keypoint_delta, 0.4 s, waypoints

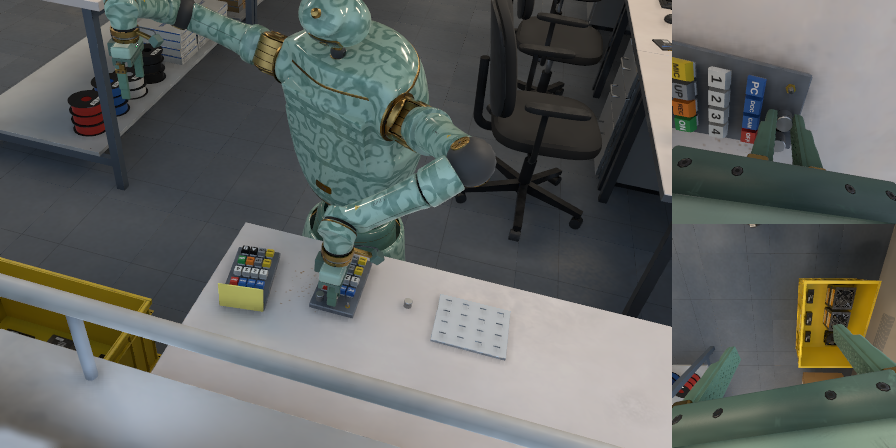R -474 823 1492, 0 100 0, -5 0 -100, 110. L 65 1040 972, 0 100 0, -28 0 -96, 18. Base. Camera 1817, 4 65 76, 100 -7 0

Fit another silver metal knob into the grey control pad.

R500500500 L502511500505500516495500483 B500500500
